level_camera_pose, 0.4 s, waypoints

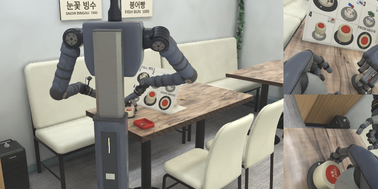R -86 682 1899, 1 100 1, -99 1 13, 63, tips 15 8 124, 24 86 125, 6 85 126, -10 40 66, -21 39 59. L -222 633 1975, 68 57 -45, -56 0 -83, 28, tips 15 -17 124, 15 -76 126, 6 -43 74, -10 -40 66, -21 -39 60. Base. Camera 713, 0 28 96, 100 1 0
R479670725501600501401501513063t500500500i500500500m500500500r500500500l500500500 L444658744568557455444500417028t500500500i500500500m500500500r500500500l500500500 B500500500

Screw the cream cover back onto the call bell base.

R478670725500600500423500437063
